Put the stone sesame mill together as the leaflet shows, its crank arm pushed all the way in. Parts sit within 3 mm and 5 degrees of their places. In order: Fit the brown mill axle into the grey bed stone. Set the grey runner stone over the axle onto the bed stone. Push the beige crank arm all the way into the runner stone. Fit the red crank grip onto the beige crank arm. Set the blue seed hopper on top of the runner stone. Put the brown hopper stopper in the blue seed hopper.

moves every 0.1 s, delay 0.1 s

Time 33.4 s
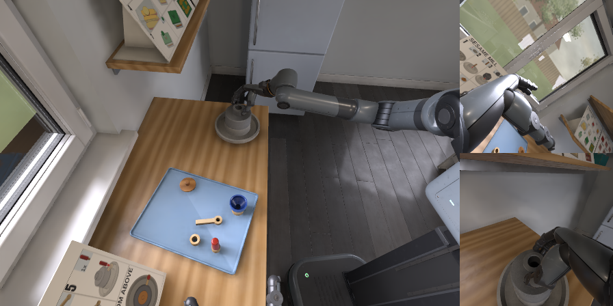C553 R514662434450583476457500590052t517513624i527581625m506582625r487540566e634633390 L505596262477495597597501523096t517513622i529394624m506393625r482393621e612635185

hold
R501489500
R500478498t500502500i500497500m500497500
R498475487501500499500t500504500i500495500m500495500
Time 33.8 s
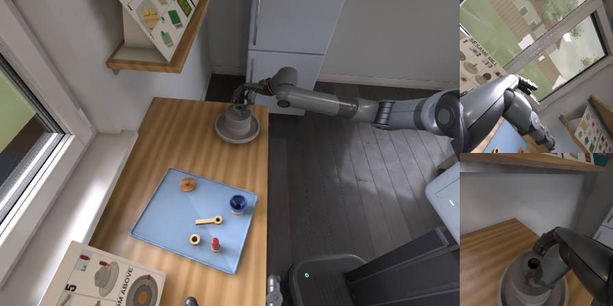C553 R514657434450583476457500590051t517513624i527580625m506581625r487540566e634632391 L505596262477495597597501523096t517513622i529394624m506393625r482393621e612635185

R496480474501500497500t500504500i500495500m500495500e498498503
R493492461502500496500t499504500i500495500m500495500e495502499
R491503452503500495500t499504500i500496500m500495500e492506494
R490508448503499494500t500504500
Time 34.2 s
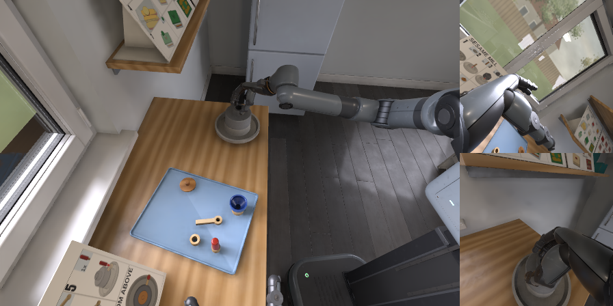C553 R512654419455587479457500590040t517518624i526574625m506574625r487540566e632633391 L505596262477495597597501523096t517513622i529394624m506393625r482393621e612635185

R491509448503499493500t500503499i500498499m500498499
R491510448504499492500t501510498i500494499m500495498r500500498
R491510447504500492500t500501500i500500501m500501500r500500501
R491510447504500492500i500501501m500501501r500500501e473505492
